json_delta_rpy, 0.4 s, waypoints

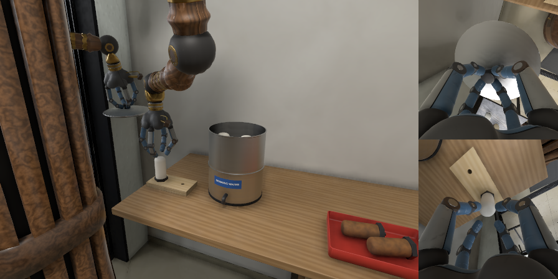R 451 124 158, 0 0 -100, -30 95 0, 50, tips 0 -35 178, 35 0 177, 0 35 177, -34 0 177. L 552 407 320, 31 11 -95, -37 -90 -23, 27, tips 0 24 176, 23 0 176, 0 -23 176, -24 0 176. Camera -272 -526 518, 83 46 -31, 49 -87 0

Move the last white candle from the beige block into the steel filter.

{"right": {"position": {"x": 0.5, "y": -0.6, "z": -31.5}, "rotation": {"roll": 0.1, "pitch": -0.2, "yaw": 0.0}, "grip": 0.24, "thumb": {"thumb_x": 0.0, "thumb_y": 2.7, "thumb_z": -0.8}, "index": {"index_x": -4.5, "index_y": 0.0, "index_z": -0.7}, "middle": {"middle_x": 0.0, "middle_y": -4.0, "middle_z": -1.2}, "ring": {"ring_x": 4.7, "ring_y": -0.5, "ring_z": -1.2}}, "left": {"position": {"x": 0.1, "y": -0.3, "z": 1.2}, "rotation": {"roll": -0.1, "pitch": 0.2, "yaw": -0.8}, "grip": 0.06, "thumb": {"thumb_x": 1.0, "thumb_y": -22.0, "thumb_z": -13.0}, "index": {"index_x": -36.9, "index_y": -4.8, "index_z": -27.0}, "middle": {"middle_x": 4.0, "middle_y": 36.0, "middle_z": -25.0}, "ring": {"ring_x": 37.0, "ring_y": -2.0, "ring_z": -26.0}}}
